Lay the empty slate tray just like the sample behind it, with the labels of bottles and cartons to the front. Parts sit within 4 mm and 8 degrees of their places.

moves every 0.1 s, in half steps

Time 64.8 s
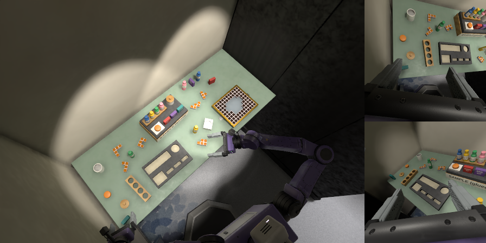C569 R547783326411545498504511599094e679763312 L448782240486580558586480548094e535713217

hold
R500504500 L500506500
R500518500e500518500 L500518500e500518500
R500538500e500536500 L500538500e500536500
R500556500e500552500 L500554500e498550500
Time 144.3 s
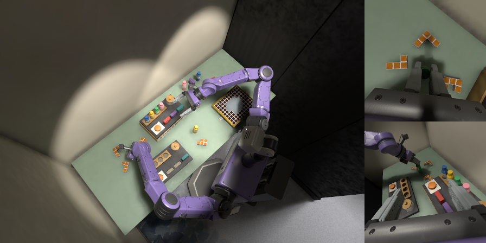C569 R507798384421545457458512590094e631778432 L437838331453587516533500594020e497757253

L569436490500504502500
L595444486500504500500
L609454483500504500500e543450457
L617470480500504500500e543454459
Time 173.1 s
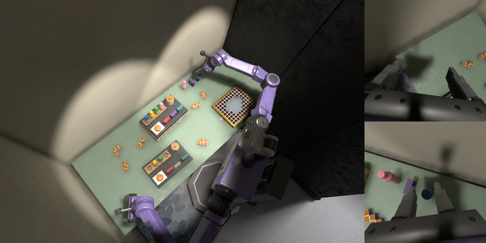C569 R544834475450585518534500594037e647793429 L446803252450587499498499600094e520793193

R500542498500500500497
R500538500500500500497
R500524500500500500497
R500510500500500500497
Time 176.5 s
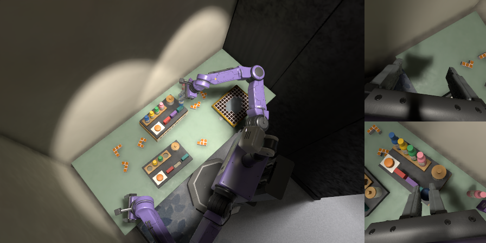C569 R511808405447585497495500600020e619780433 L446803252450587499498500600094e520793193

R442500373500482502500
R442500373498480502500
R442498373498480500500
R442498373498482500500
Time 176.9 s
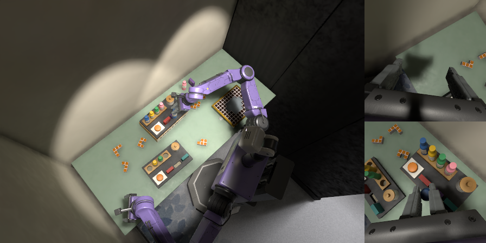C569 R501808383448585491483500599020e603777431 L446803252450587499498500600094e520793193

R442498373500482500500
R442500375500482502500
R442498375500482502500
R442498375500482502500
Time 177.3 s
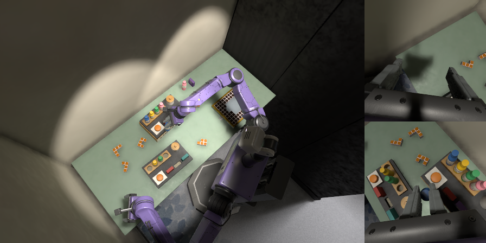C569 R490808362449585486473500596020e586773423 L446803252450587499498500600094e520793193

R442498373500482500500
R442500373500482500500
R442500373498480502500
R442498375498480502500
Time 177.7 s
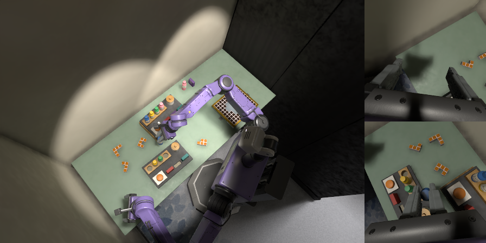C569 R481808340451585480463500593020e570771410 L446803252450587499498500600094e520793193

R442498377498482502500
R442498377500482502500
R442502375500482502500
R444512381500482502500
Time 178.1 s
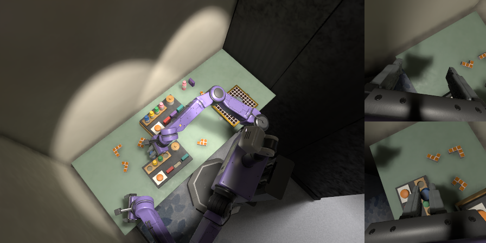C569 R471809319454585475453500588020e557771393 L446803252450587499498500600094e520793193

R456546409500484502500
R472580442500486502500
R486596475
R494592494 L500498504
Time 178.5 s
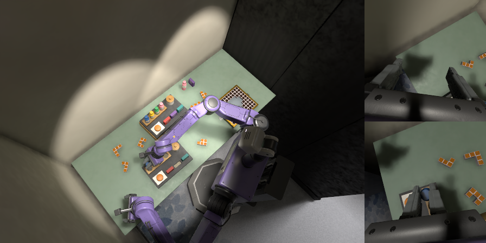C569 R466821308455585472446500584020e551778382 L446803252450587499498499600094e520793193

R498574502
R500554502
R500532502
hold
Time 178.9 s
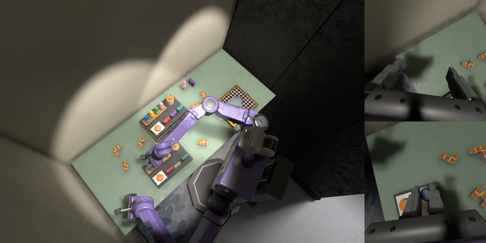C569 R466830308455585472446500584020e550783383 L446803252450587500498499600094e520793193

hold
hold
hold
R502504500
R502508498
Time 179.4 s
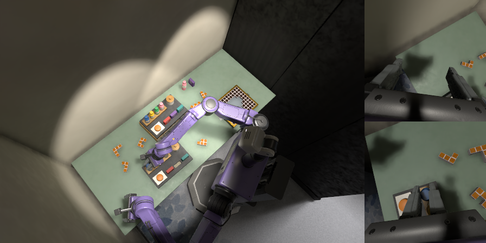C569 R466831308455585472446500584020e550783383 L446803252450587500498499600094e520793193

R502512500
R502514500
R500520500
R500526500
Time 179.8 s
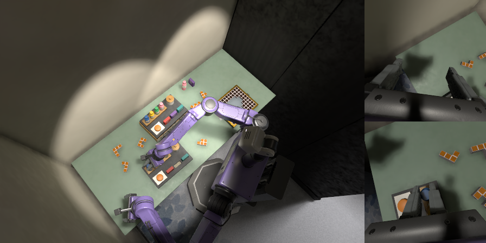C569 R466834308455585472446500584020e550785383 L446803252450587499498499600094e520793193

R500530500
R500528500
R500520500
R502512500
